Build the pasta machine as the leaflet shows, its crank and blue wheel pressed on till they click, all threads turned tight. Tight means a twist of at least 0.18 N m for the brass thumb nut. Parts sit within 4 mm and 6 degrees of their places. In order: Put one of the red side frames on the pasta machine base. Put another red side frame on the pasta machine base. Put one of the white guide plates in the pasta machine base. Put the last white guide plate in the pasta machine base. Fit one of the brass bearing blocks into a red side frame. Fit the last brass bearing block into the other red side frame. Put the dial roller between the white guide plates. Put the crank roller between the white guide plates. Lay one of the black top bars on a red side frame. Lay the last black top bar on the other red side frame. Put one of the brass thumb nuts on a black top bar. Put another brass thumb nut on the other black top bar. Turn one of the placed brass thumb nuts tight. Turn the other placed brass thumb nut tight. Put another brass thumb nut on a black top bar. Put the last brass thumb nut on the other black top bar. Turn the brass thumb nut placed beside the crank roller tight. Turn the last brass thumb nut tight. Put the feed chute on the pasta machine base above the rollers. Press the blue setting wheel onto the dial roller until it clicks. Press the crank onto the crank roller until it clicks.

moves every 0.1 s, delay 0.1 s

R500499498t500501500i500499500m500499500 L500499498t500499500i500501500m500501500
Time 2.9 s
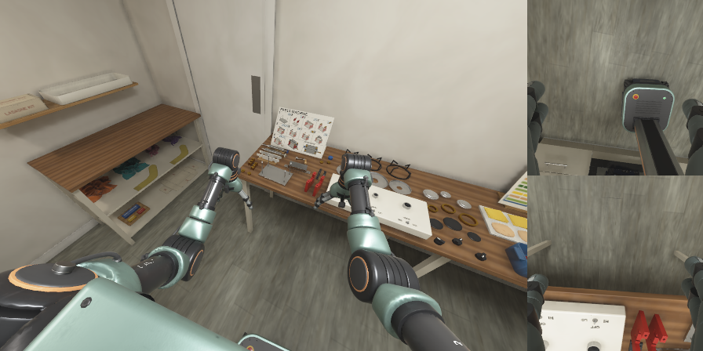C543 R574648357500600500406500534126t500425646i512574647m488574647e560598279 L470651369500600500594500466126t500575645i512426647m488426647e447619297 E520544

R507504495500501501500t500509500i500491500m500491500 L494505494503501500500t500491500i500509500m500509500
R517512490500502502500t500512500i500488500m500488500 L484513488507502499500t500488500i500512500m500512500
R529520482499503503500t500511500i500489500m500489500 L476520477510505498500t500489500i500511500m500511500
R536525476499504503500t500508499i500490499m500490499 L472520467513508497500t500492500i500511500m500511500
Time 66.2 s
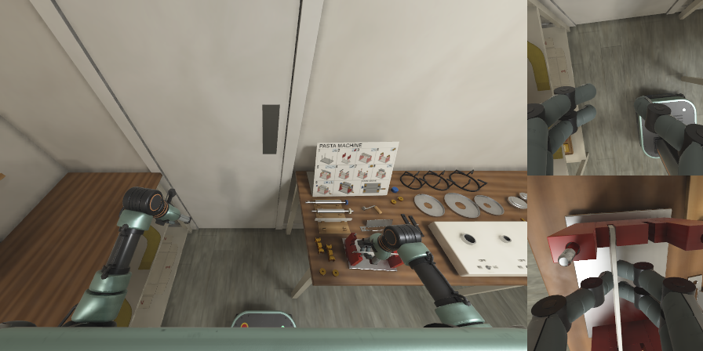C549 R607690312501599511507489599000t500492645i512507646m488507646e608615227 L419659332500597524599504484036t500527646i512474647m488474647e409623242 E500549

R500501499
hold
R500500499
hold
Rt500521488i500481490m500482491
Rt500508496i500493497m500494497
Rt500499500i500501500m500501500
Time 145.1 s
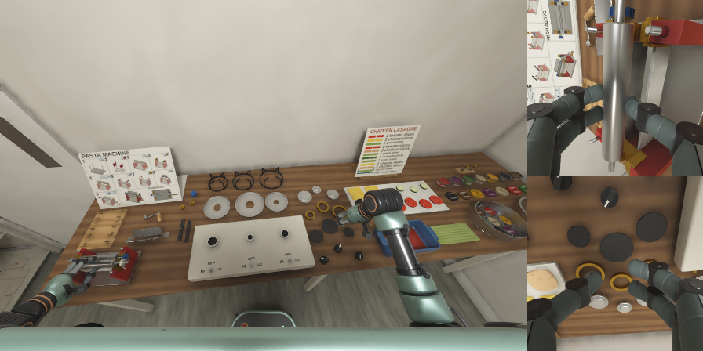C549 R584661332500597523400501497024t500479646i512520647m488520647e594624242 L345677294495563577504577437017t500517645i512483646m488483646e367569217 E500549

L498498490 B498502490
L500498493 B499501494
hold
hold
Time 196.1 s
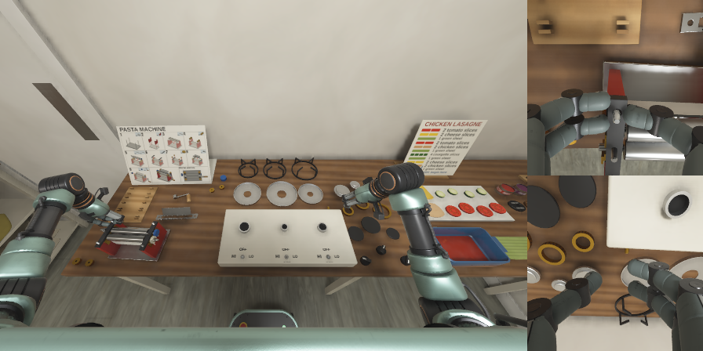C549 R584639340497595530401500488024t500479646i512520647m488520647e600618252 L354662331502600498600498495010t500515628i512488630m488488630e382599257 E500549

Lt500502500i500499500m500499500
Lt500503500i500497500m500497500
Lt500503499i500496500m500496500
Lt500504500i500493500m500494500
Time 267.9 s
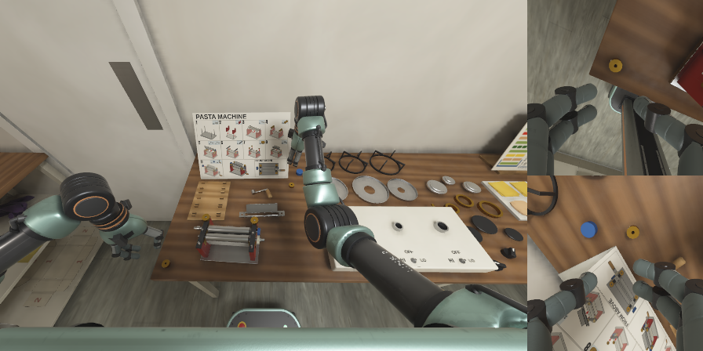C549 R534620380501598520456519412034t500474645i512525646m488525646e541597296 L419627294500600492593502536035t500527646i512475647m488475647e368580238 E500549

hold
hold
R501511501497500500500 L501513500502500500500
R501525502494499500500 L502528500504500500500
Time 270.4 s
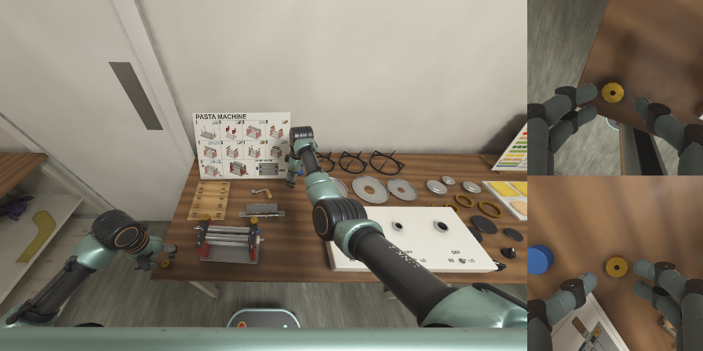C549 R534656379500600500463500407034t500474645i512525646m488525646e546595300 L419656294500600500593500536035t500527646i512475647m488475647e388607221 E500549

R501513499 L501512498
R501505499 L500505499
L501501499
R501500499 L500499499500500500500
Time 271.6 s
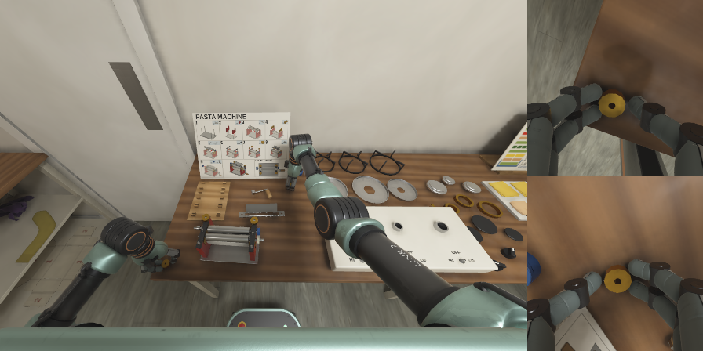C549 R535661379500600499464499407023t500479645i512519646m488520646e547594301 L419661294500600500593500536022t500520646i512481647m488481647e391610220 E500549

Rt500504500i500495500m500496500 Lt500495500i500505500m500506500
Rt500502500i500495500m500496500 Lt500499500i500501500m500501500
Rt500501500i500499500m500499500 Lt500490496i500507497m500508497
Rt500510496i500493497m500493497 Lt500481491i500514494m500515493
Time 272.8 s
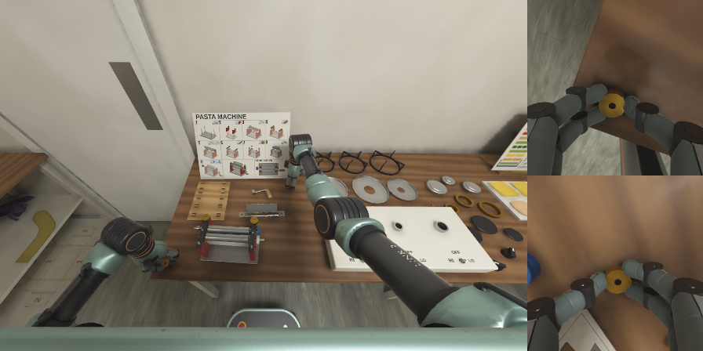C549 R535661379500600499464499407013t500484644i512515646m488516646e547594301 L419661294500600500593500536014t500515645i512485646m488485646e391610220 E500549

R501487498 L500487500
R499475499 L499477503501498500500
R494460503500496500500 L492475519503492500500
R488451506500492500500 L485480537506486500500
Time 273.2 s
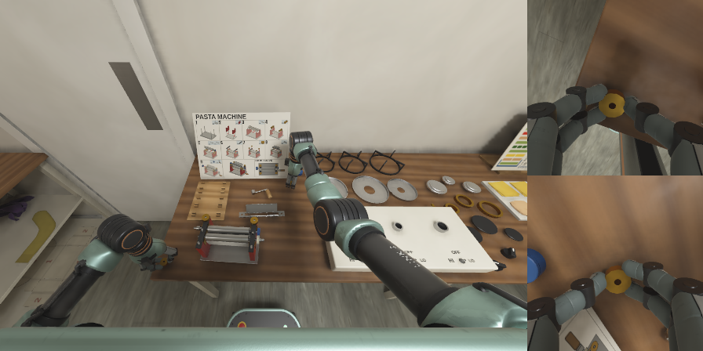C549 R534655379500600499464499407013t500484644i512515646m488516646e546594301 L419655295500600501593500538014t500515645i512485646m488485646e385605224 E500549

R484444508500488500500 L480486551508481500500
R483441507500486500500 L479491557508477500500
R483445504500486500500 L481495559508475498500
R486451501500488500500 L486497559507475497500
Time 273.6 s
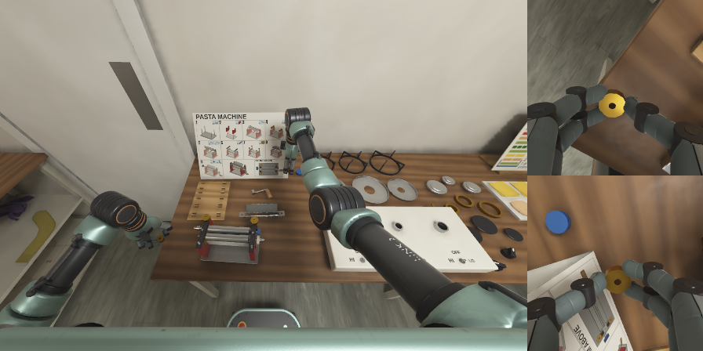C549 R527632382500600500481500402013t500484644i512515646m488516646e542584305 L410650317499599511578494562014t500515645i512485646m488485646e389610238 E500549

R489460499500490500500 L493498561505476496500
R492471499500493500500 L502498561504477495500
R496484499499496500500 L514497562502479494500
L524496558500483494500
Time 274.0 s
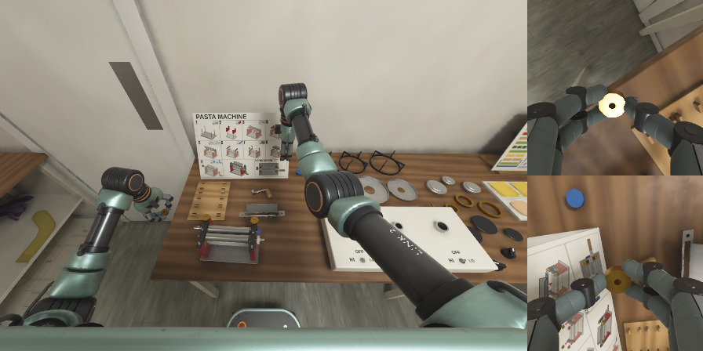C549 R522617383500600500494500400013t500484644i512515646m488516646e539577307 L408650343501599517551485584014t500515645i512485646m488485646e406617260 E500549

L535492553498487494500
L543489547497490494500
L549485541497494495500
L551482535496497497500
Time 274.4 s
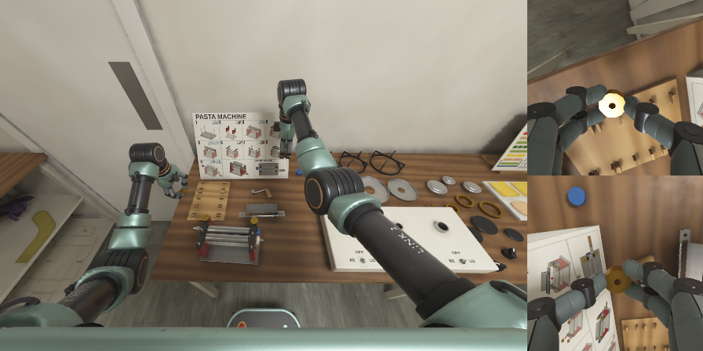C549 R522617382500600499494499400013t500484644i512515646m488516646e539577307 L425646367508599513533485593014t500515645i512485646m488485646e425612283 E500549

L552479529496499498500
L556476527496500499500
L555474521496502501500
L557470517497503501500
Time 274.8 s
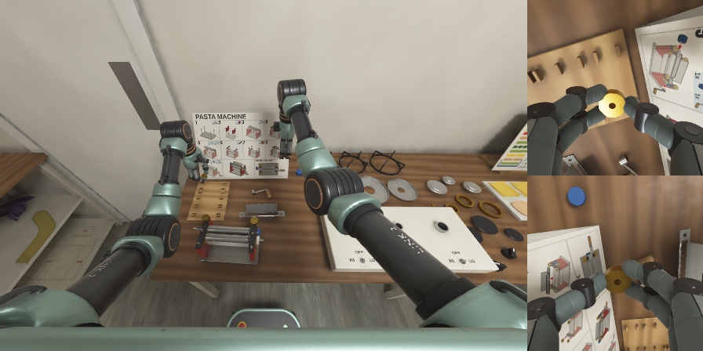C549 R522617382500600499494499400013t500484644i512515646m488516646e539577307 L445639377510599507533490594014t500515645i512485646m488485646e442600297 E500549

L555469511497504502500
L555467508498506504500
L552467504498506505500
L547470501498506505500
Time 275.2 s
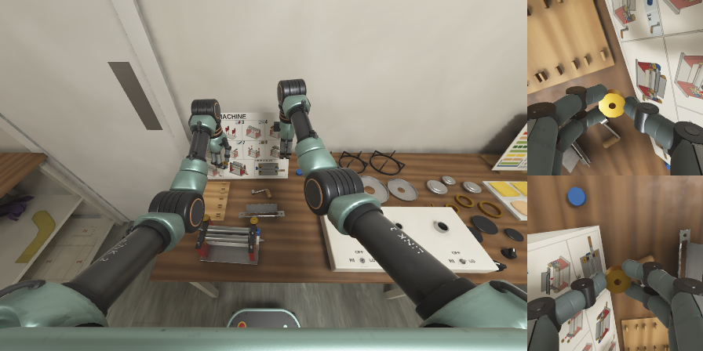C549 R522617382500600499494499400013t500484644i512515646m488516646e539577307 L467626382506600502540496592014t500515645i512485646m488485646e458586305 E500549

L536475498499505504500
L526481497500504503500
L513489497500502502500
hold
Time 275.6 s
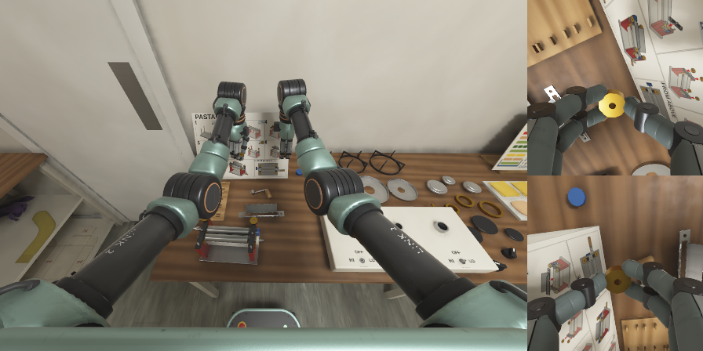C549 R522617382500600499494499400013t500484644i512515646m488516646e539577307 L481616382500600500546500589014t500515645i512485646m488485646e465578306 E500549

hold
hold
hold
Rt500521490i500481492m500481492
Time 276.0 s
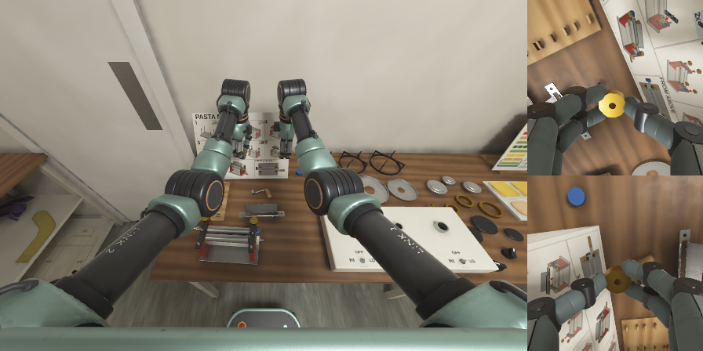C549 R522617382500600499494499400013t500484644i512514646m488515646e539577307 L482616382500600500546500589014t500515645i512485646m488485646e465578306 E500549

hold
L499499497
hold
hold
hold
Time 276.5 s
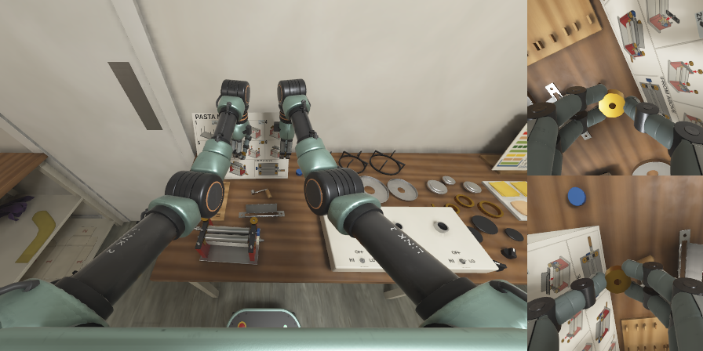C549 R522617382500600499494499400013t500484644i512514646m488515646e539577307 L481617382500600500546500589014t500515645i512485646m488485646e465579306 E500549

B498501500
L500499498 B492504499
R500498497 B482508498
B472513497
B462517496
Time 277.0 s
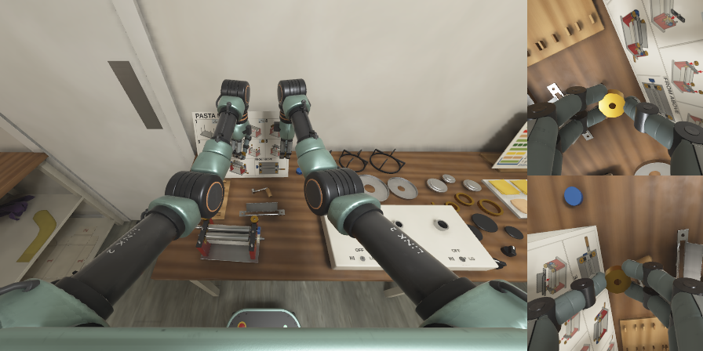C549 R522617381500600499494499400013t500484644i512514646m488515646e537577303 L481617381499600500546500589014t500515645i512485646m488485646e464579302 E500549

B454521494
B448524494
B443527493
B439529493
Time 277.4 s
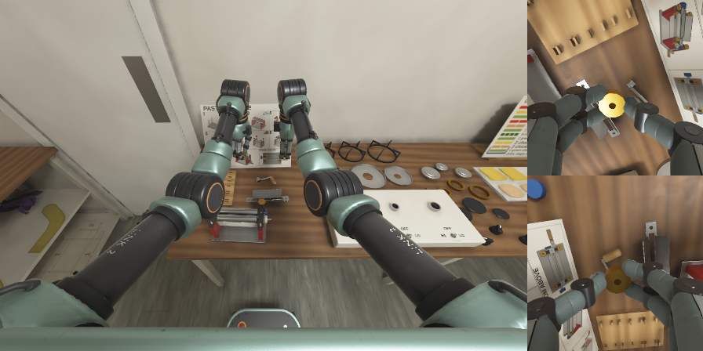C549 R522616382500600499494499400013t500484644i512514646m488515646e537578303 L481616382500600500546500589014t500515645i512485646m488485646e463579302 E500549

B438529493
B437529493
B438528492
R501499498501500500500 B441527493
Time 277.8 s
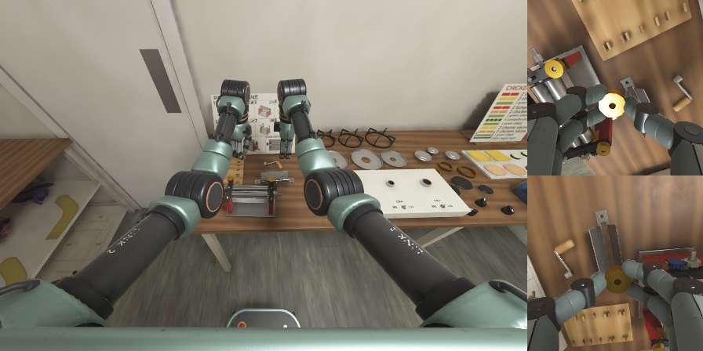C549 R522616382500600499494499400013t500484644i512514646m488515646e538577304 L481616382500600501546500589014t500515645i512485646m488485646e464579304 E500549

B443527493
R500499499 B450524494
B456520495
B464516496
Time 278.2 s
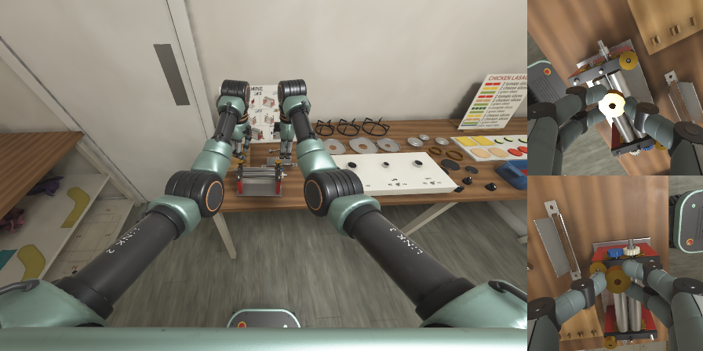C549 R522616383500600500494500400013t500484644i512514646m488515646e538578306 L481616383500600501546500589014t500515645i512485646m488485646e465579305 E500549

Lt500478489i500520491 B472513497
B481509498
hold
hold
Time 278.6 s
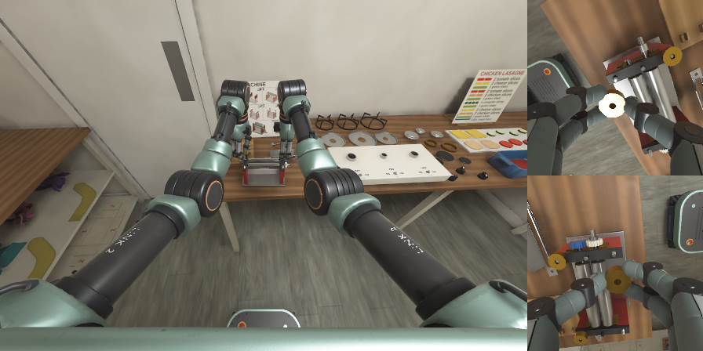C549 R522616383500600500494500400013t500484644i512514646m488515646e539577308 L481616383500600501546499589014t500516645i512485646m488485646e465578307 E500549

hold
hold
hold
L499497495500500500500
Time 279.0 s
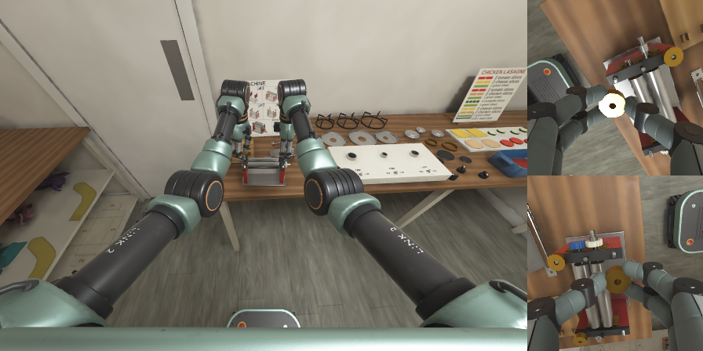C549 R522617382500600499494499400013t500484644i512514646m488515646e538578306 L481617382500600500546500589014t500516645i512485646m488485646e465579305 E500549

L499497496
hold
hold
hold
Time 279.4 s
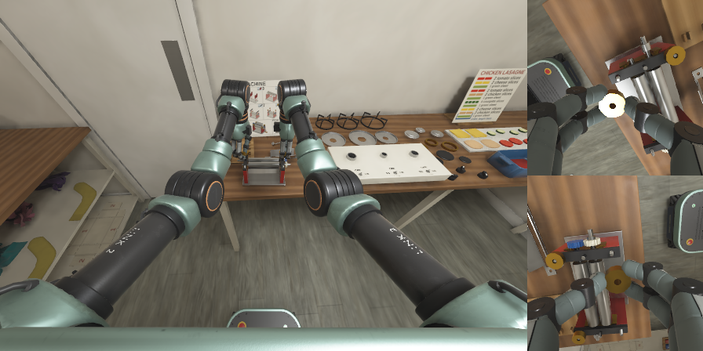C549 R522616382500600500494500400013t500484644i512514646m488515646e539578307 L481616382500600500546500589014t500516645i512485646m488485646e465578307 E500549

hold
R501506500 L501506499
R501513501 L501513501
R501516502 L501516501
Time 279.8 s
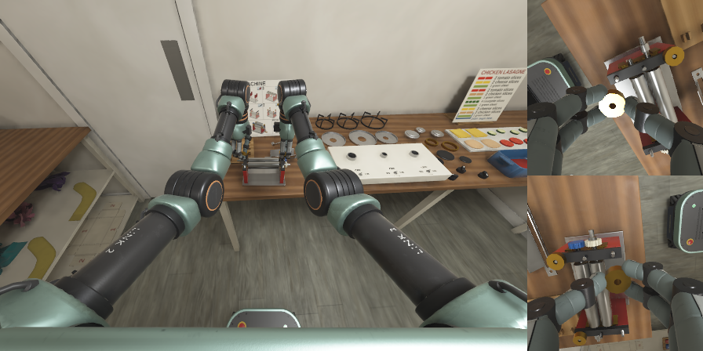C549 R522619383500600500494500400013t500484644i512514646m488515646e539578307 L482620383500600500546500589014t500516645i512485646m488485646e465578307 E500549

R501514501 L501514501
R501507499 L501508499
R501502498 L500502498
hold
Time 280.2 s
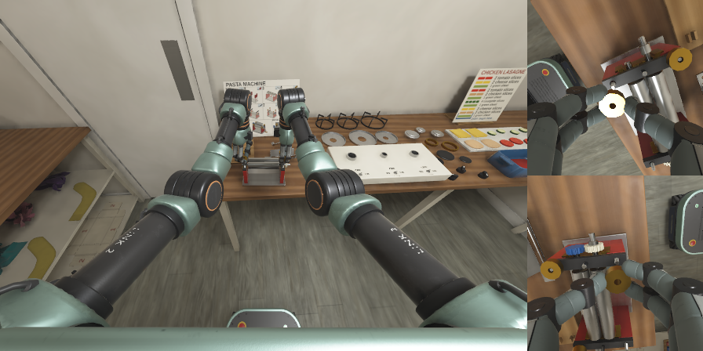C549 R522624384500600499494499400013t500484644i512514646m488515646e540578306 L482624383500600500546500589014t500516645i512485646m488485646e465579306 E500549

hold
hold
hold
R500507498499497501500 L499507499500499500500
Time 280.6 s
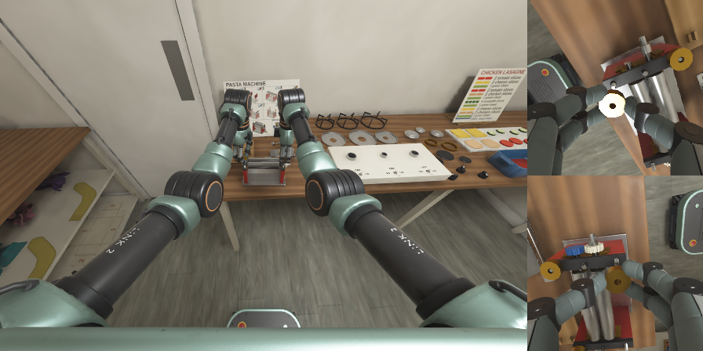C549 R523624384500600500494500400013t500484644i512514646m488515646e540578307 L482624383500600500546500589014t500516645i512485646m488485646e465579306 E500549

R501515498499495501500 L499515499500498500500
R501516498 L499516499
R501511498 L500511498
R500505498
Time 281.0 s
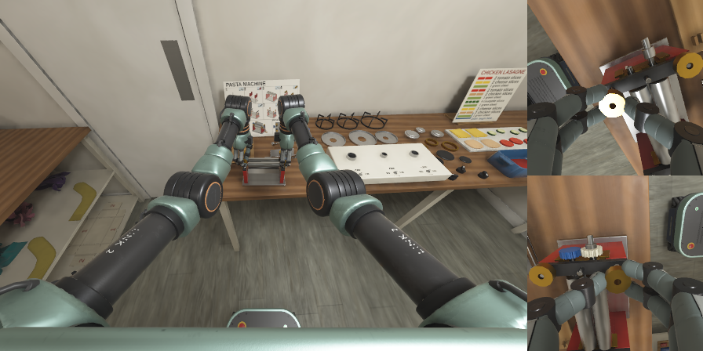C549 R523630384499600498499498400013t500484644i512514646m488515646e540579307 L482630384500600500544500590014t500516645i512485646m488485646e464579306 E500549

hold
hold
L499499498
hold
hold
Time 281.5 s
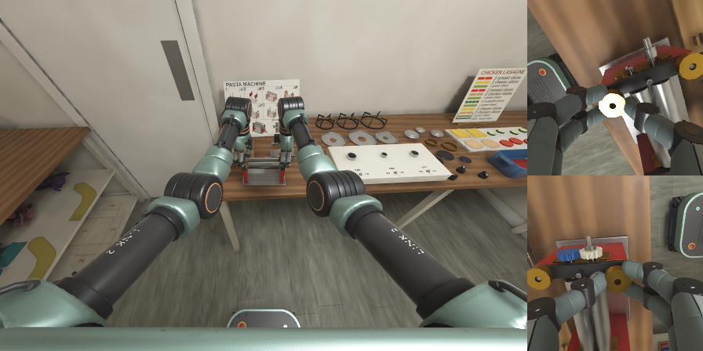C549 R523630384499600499499499400013t500484644i512514646m488515646e540579307 L482630384500600500544500590014t500516645i512485646m488485646e464580306 E500549

hold
hold
R500498497 L500498497
R500498496t500521491i500481491m500480491
hold
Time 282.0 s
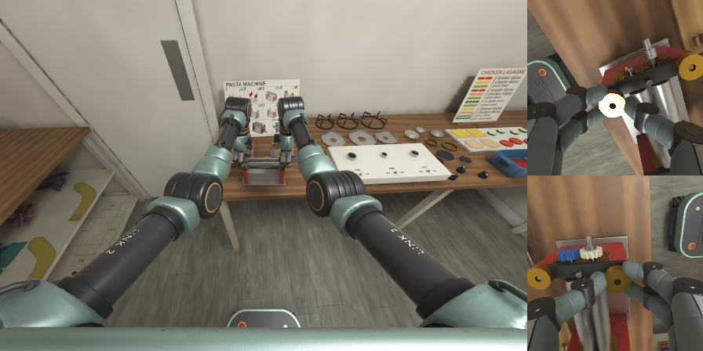C549 R522630384499600499499499400013t500484644i512514646m488515646e540579306 L482630384500600500544500590014t500516645i512485646m488485646e464580306 E500549

hold
hold
R501499498 L499499497500500501500
R501500499 L499500497
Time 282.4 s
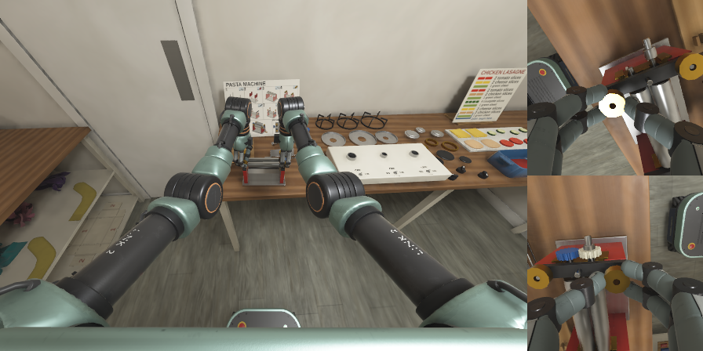C549 R523630383499600499499499400013t500483645i512514645m488515646e540579306 L482630384499600500544501590014t500516645i512485646m488485646e464580306 E500549

R501501499 L500501497
R500502498 L500502498
R500502497 L500502498
R500502497 L500501498
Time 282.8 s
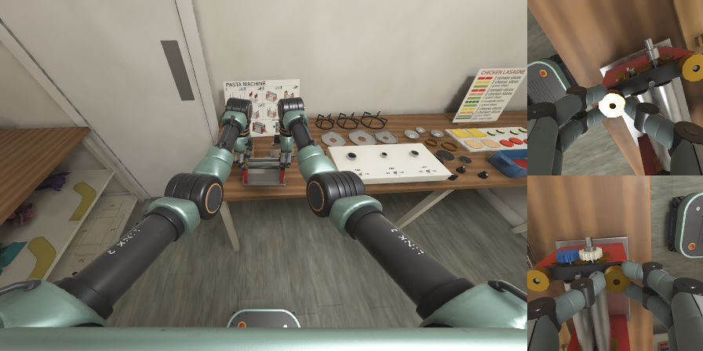C549 R523631384499600498499498400013t500483645i512514645m488515646e540579306 L482631384499600500544501590014t500516645i512485646m488485646e464580306 E500549

R500501498 L500501498
hold
Rt500522490i500483493m500482492
hold
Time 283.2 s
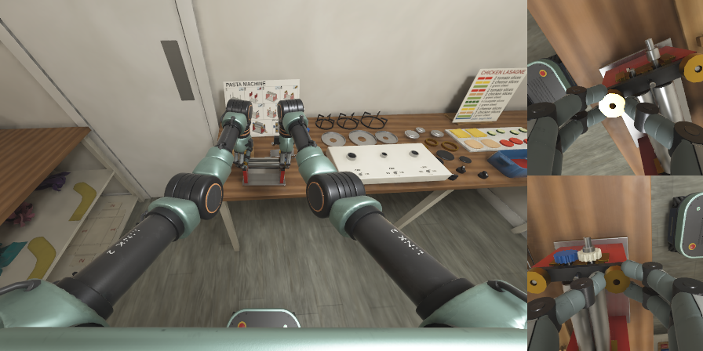C549 R523632384499600499499499400013t500483645i512514645m488515646e540579306 L482632384499600500544501590014t500516645i512485646m488485646e464580306 E500549

hold
R500500498 L499500498
R500502498 L499502498
R501502498
R500501498 L500501498
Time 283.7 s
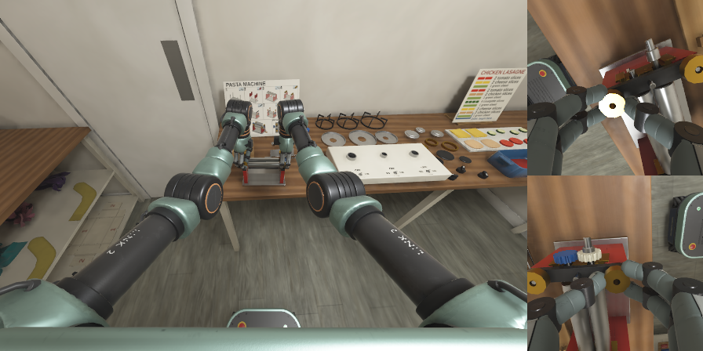C549 R523633384499600499499499400013t500484645i512514646m488515646e540579307 L482633384499600500544501590014t500516645i512485646m488485646e464580306 E500549

R500500498
hold
L499499498
hold
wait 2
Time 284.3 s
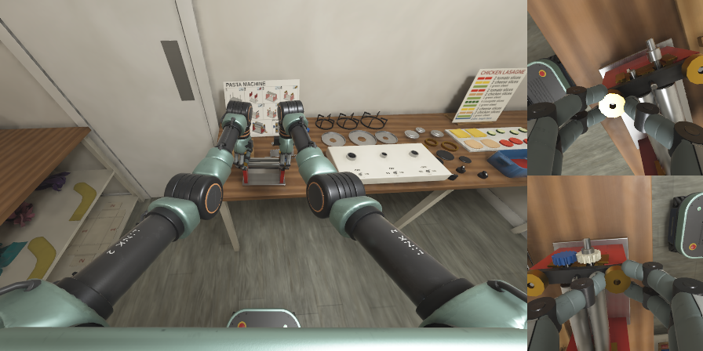C549 R523633384499600499499499400013t500484645i512514646m488515646e540580307 L482633384499600500544501590014t500516645i512485646m488485646e464580306 E500549

hold
hold
L499500498
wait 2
L499500498500523500500
L499500498500546500500
L500500498500557500500
L499500498500558500500
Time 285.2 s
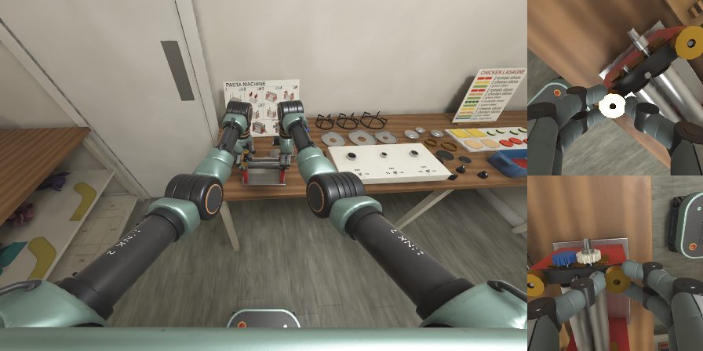C549 R522633384499600499499499400013t500484645i512514646m488515646e540580307 L482633384499600500582501557014t500516645i512485646m488485646e464581306 E500549

L499499497500559500500
R500500498500503500500 L499499498500558500500
R500500498500523500500 L499500498500559500500
R501500498500545500500 L499499498501558500500
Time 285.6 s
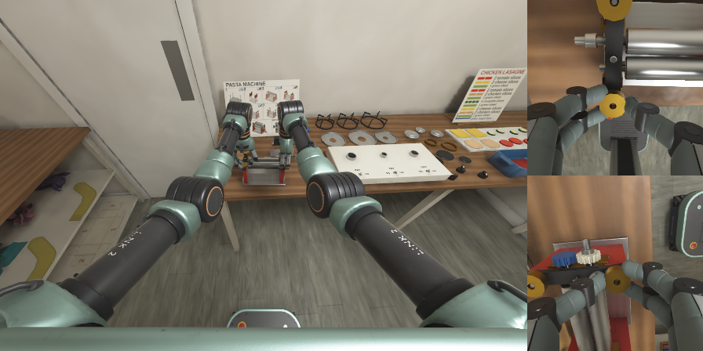C549 R523633384499600499486499401013t500484645i512514646m488515646e540580307 L482633383499600501597501476014t500516645i512485646m488485646e464582305 E500549

R501500498500555500500 L499499498501558500500
R501500497499558500500 L499499498500559500500
R501500497499558500500 L498499498500559500500
R501500497500558500500 L498499498500559500500
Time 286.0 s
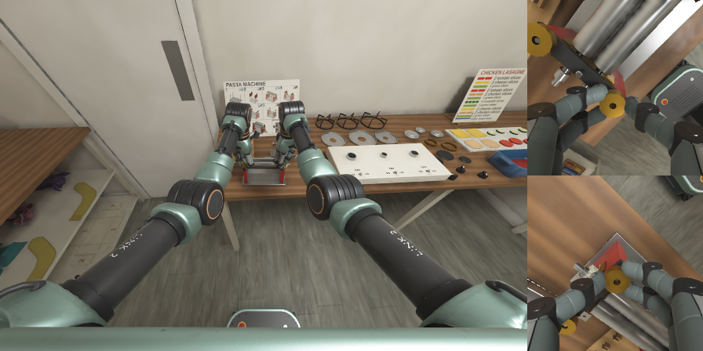C549 R523633384498600499419498442013t500484645i512514646m488515646e541581306 L482633383500600501547501412014t500516645i512485646m488485646e464584304 E500549

R501500497500558500500 L498499498500558500500
R500500497500558500500 L498499499500557500500
R500500497500559500500 L499499499500558500500
R500499497500559500500 L499499499500559500500
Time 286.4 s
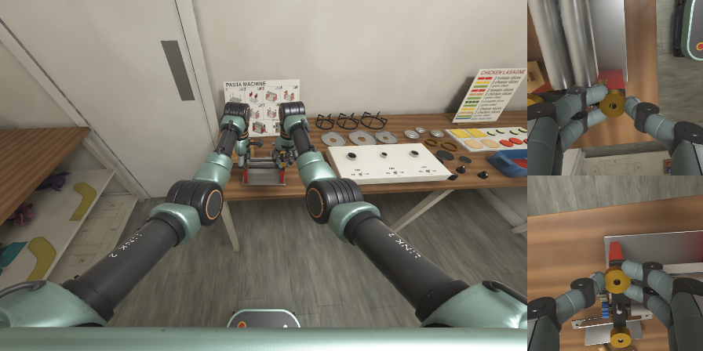C549 R523633383499600501402498521013t500484645i512514646m488515646e540584305 L481633383501600501467501406014t500516645i512485646m488485646e464584305 E500549

R500499497500559500500 L499499499500559500500
R500500497500558500500 L499499499500558500500
R500500497500559500500 L499499499500559500500
R499499497500558500500 L499499499500558501500
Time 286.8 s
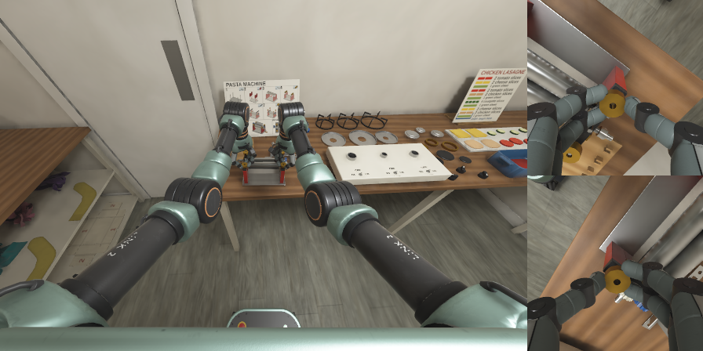C549 R523633383500600502451498587013t500484645i512514646m488515646e540585304 L481633383501600499407501462014t500516645i512485646m488485646e463582305 E500549

R499499497500558500500 L499499499500558501500
R499499498500558501500 L500499499500559500500
R499499498500559501500 L500499499500559500500
R499499498499558500500 L500499499500558500500
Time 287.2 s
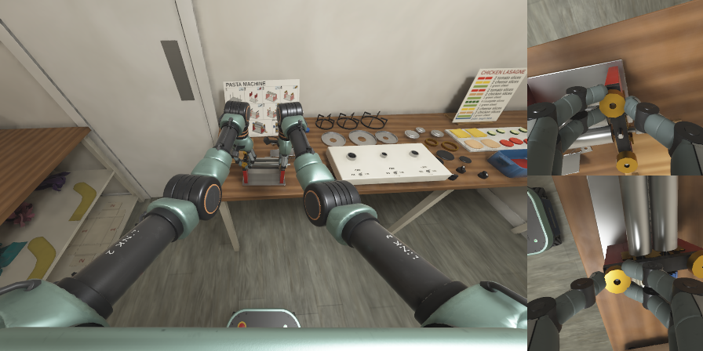C549 R522633383501600501541499591013t500484645i512514646m488515646e539584304 L481633383500600499415501552014t500516645i512485646m488485646e463580306 E500549

R499499498499559500500t500522489 L500499499500558500500
R500499498500559500500 L500499498500559500500
R500499498500558500500 L500499498500558500500
R500499499500558500500 L500499498500555500500
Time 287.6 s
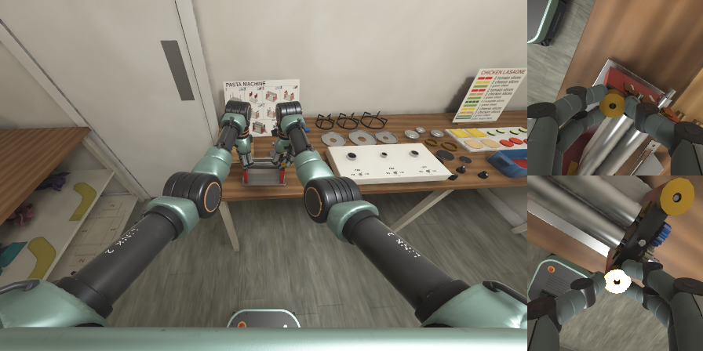C549 R522633383501600500592499539013t500484645i512514646m488515646e539582305 L481633384499600498473501596014t500516645i512485646m488485646e464579306 E500549

R500499499500557500500 L500499498500534500500
R500499499500559500500 L499499498501514500500
R500499499500559500500
R501499499500559500500
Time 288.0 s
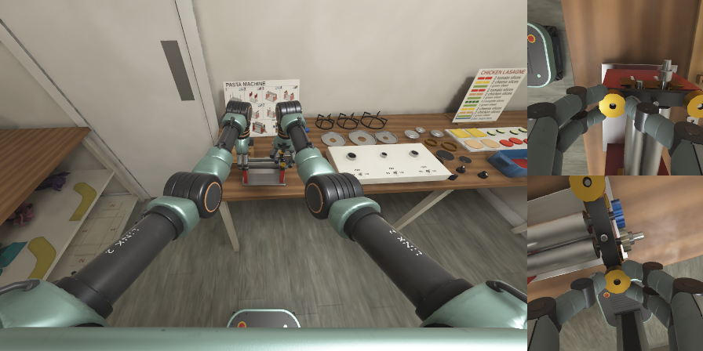C549 R522633384500600499587499450013t500484645i512514646m488515646e540580306 L481633384499600499503501600014t500516645i512485646m488485646e464580306 E500549

R501499498500558500500
R501499498500556500500
R501499498500535500500
R500499498500514500500
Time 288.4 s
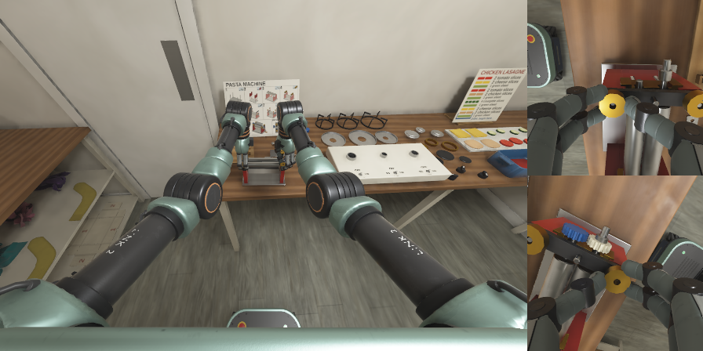C549 R522633384500600499542499409013t500484645i512514646m488515646e540580306 L481633384499600499503501600014t500516645i512485646m488485646e464580306 E500549

hold
hold
R500499498500496500500t500517492i500487495m500486494 Lt500483493i500515494m500514495
R500499498500489500500t500506498i500495499m500495499 Lt500494498i500505498m500505498
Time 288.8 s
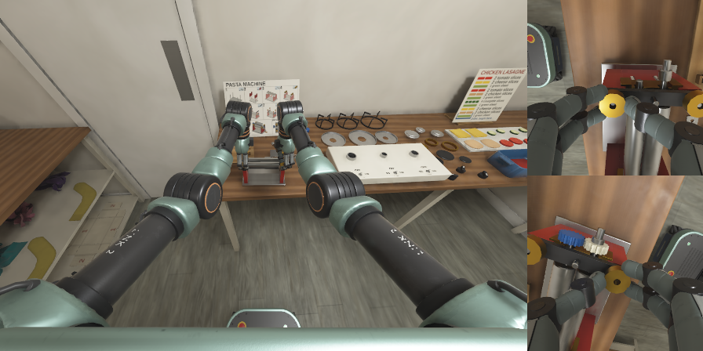C549 R522633384500600499542499409014t500484645i512514646m488515646e540579307 L481633384499600499503501600014t500516645i512485646m488485646e464580306 E500549

R499499498500471500500t500499500i500501500m500501500 Lt500501500i500499500m500499500
R499498497501454500500t500498500i500502500m500502500 Lt500502500i500498500m500498500
R499498497501444500500t500497500i500503500m500503500 Lt500503500i500497500m500497500
R499498497501442500500t500497500i500503500m500504500 Lt500504500i500496500m500497500
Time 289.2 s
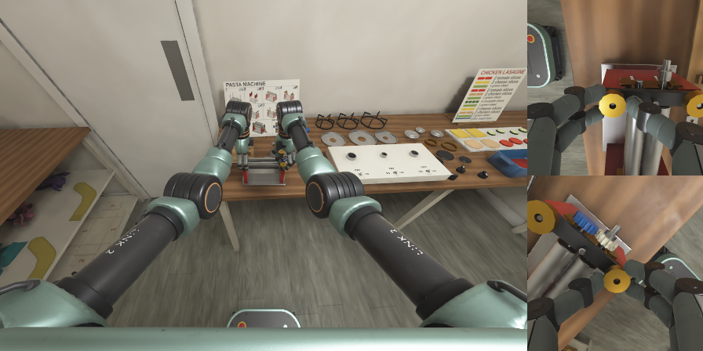C549 R522633383500600499585499447020t500481645i512517647m488518646e540580306 L481633384499600499503501600019t500519645i512482646m488482646e464580306 E500549

R500498497501443500500t500497500 L499499498500496500500m500497500
R500498497500441501500t500499500 L499499498500489500500i500498500
R500498497500442501500m500500499 L500498497500471500500
R501497497501444501500t500499500i500502500m500501500 L499498497500453500500
